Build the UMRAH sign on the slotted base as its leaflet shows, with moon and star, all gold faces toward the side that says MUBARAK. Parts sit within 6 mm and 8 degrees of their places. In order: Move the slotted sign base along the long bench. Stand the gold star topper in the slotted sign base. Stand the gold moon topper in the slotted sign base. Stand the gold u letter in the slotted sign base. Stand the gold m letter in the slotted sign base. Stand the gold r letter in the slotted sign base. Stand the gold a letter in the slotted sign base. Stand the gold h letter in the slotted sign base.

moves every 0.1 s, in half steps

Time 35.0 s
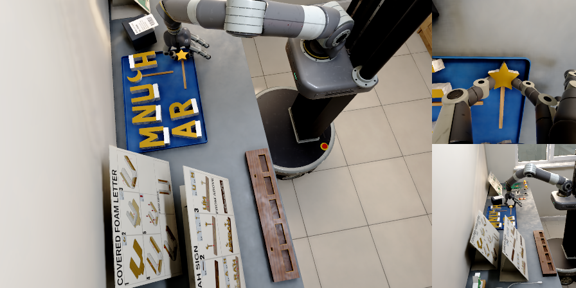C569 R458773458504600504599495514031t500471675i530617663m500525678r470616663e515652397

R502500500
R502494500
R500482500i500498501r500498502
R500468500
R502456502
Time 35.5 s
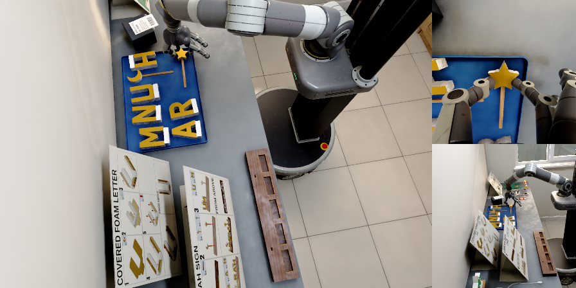C569 R458771458505600504599495514031t500471676i530611667m500525678r470612667e517650397

R504446501
R506442501
R506446501
R507456503
R506468501
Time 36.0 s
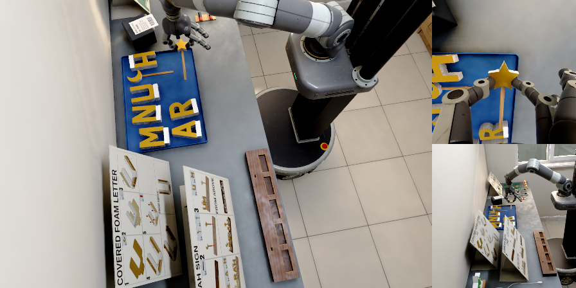C569 R459755458505600504599495514031t500471676i530610668m500525678r470611668e522642397

R502480500
hold
hold
R500500500
hold
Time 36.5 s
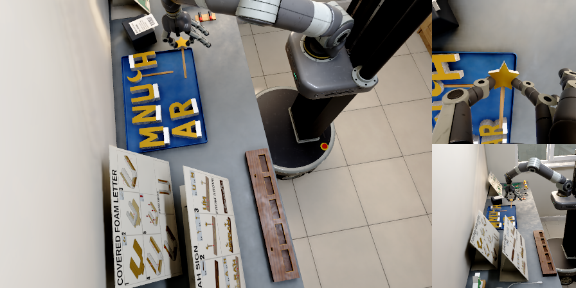C569 R460752458505600504599495514031t500471676i530610668m500525678r470611668e523641397

R502494500
R505484495
R514470486500498502500
R526460472503494504500
R537454452505490507500
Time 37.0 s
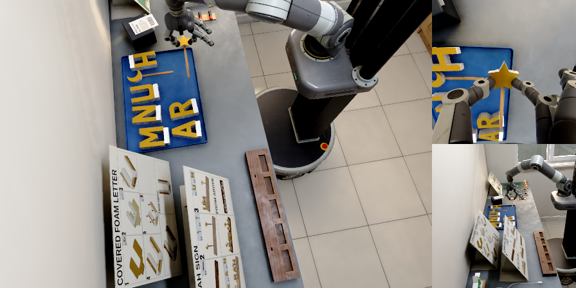C569 R464745454502600505599497517031t500471676i530610668m500525678r470611668e529635394

R540454431508484511500
R538456419510478513500t500504499i500499501m500495498r500499501e607444457
R532462416512474512500t500505499i500497502m500494498r500497502e609446471
R524468419510470513500i500495503m500493498r500495503e599452487
R517474427508468513500t500506499i500493504m500492498r500495503e586462495
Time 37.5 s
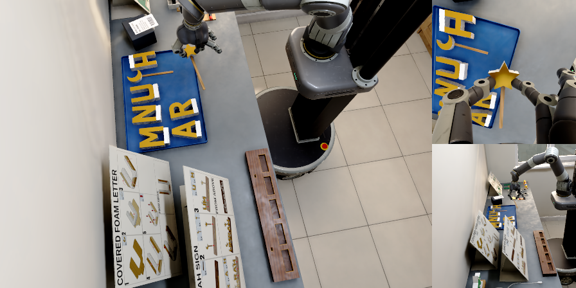C569 R472735434488599512593506537030t500471676i530608669m500525678r470609669e557620386

R512478435508468513500i500493504m500491498r500493504e575470499
R509482440508468513500i500493504r500492504
R507484442506468511500i500493504r500493504
R506484446506466511500t500506498i500494503r500494503
R505486451504466512500i500495502r500495502
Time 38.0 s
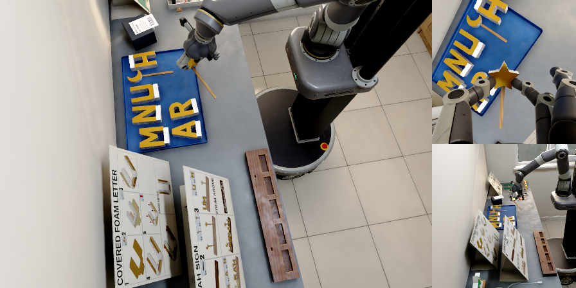C569 R474730417472595513575513565030t500472676i530598675m500524678r470599674e575613387

R505488453502468512500
R505488453502468514500
R503488453502466514500
R503488455502466514500
R503490455502468512500
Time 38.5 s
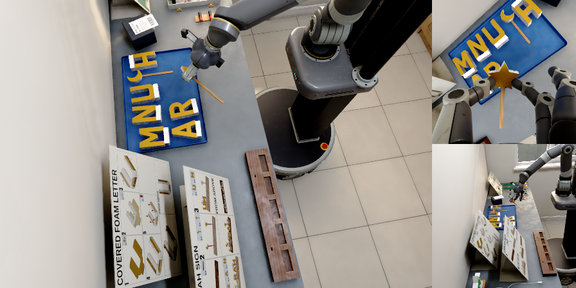C569 R474726404457590504548519586029t500472676i530595676m500525678r470595676e585607397

R505488453500468512500
R505490453500466514500
R503490453498466516500
R505490451498468516500
R504488447498468516500
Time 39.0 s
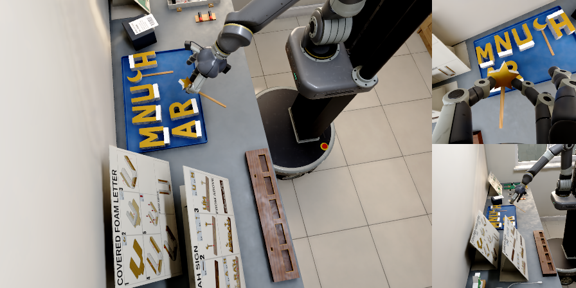C569 R475723388445583487512523597029t500472676i530595676m500525678r470595676e587603412

R505490443496470517500
R505490451496476515500
R506492463496482513500
R507492469498488510500
R504494473497490509500
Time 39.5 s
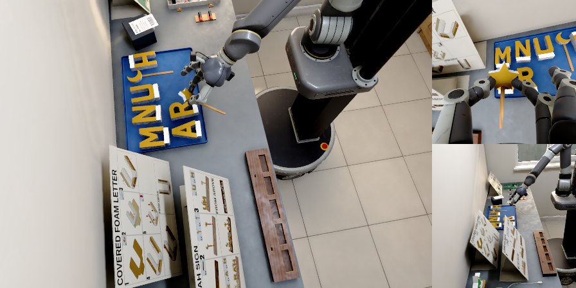C569 R476721376439575475491525596029t500472676i530595676m500525678r470595676e585601422

R506494471497490509500t500505499m500492498
R506494471496490511500t500504499i500503499m500493498r500503499
R511492456496490513500t500503499i500506497m500494498r500506497
R516490443495492517500i500508497m500495498r500507497
R519492436495494521500i500509496r500508496
